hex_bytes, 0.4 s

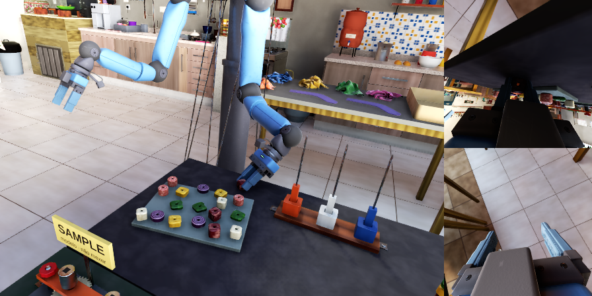R -571 348 1021, -38 82 -43, -75 0 67, 94. L 106 516 812, -66 71 -27, 38 0 -92, 28. Base. Camera 536, 3 43 90, 100 -6 0

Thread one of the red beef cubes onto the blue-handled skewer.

80080080080080080000070881F6F07FD80882CBA3800800800
